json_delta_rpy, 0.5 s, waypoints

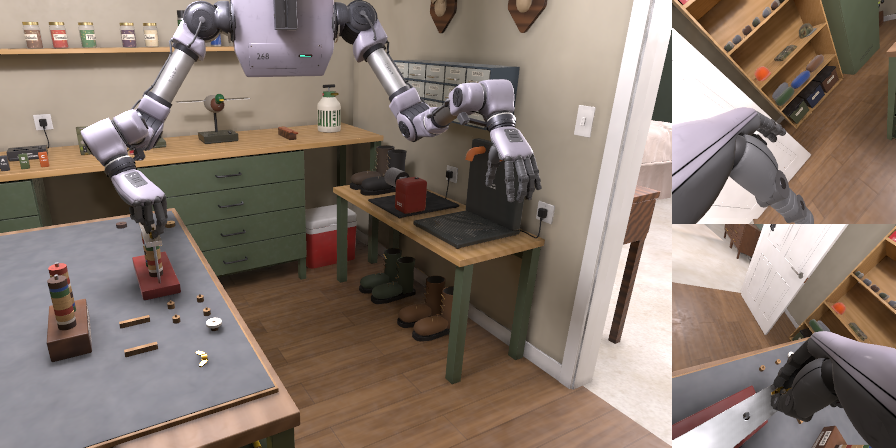R 469 -360 174, -1 0 -100, 67 74 -1, 11, tips 15 31 124, 21 54 125, 5 60 125, -11 40 66, -27 38 60. L 592 425 254, 0 0 -100, -100 0 0, 96, tips 15 12 123, 26 -105 124, 5 -106 125, -16 -106 122, -40 -102 103. Base. Camera 1568 -179 584, -91 20 -36, 21 98 0

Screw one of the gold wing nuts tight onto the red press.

{"right": {"position": {"x": 4.5, "y": 1.0, "z": -1.1}, "rotation": {"roll": 0.1, "pitch": -0.3, "yaw": -59.8}, "grip": 0.00, "thumb": {"thumb_x": 2.0, "thumb_y": 16.2, "thumb_z": -4.9}, "index": {"index_x": 0.0, "index_y": -6.2, "index_z": -3.1}, "middle": {"middle_x": 0.0, "middle_y": -8.0, "middle_z": -3.9}, "ring": {"ring_x": 0.0, "ring_y": 0.0, "ring_z": -4.2}, "little": {"little_x": 0.0, "little_y": 0.0, "little_z": -4.2}}, "left": {"position": {"x": 0.0, "y": 0.0, "z": 0.1}}, "base": {"forward": 0.1, "left": 0.0, "turn_left": 0.0}}
